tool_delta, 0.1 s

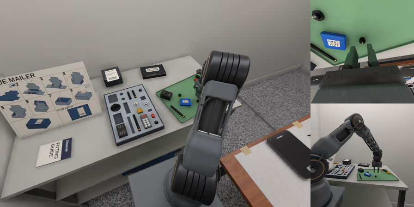R 270 603 568, 0 100 0, 95 0 32, 27. Base. Head -21 50. Camera 672, 0 77 64, 100 0 0

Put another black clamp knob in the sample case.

R501500503500500500500 B500500500
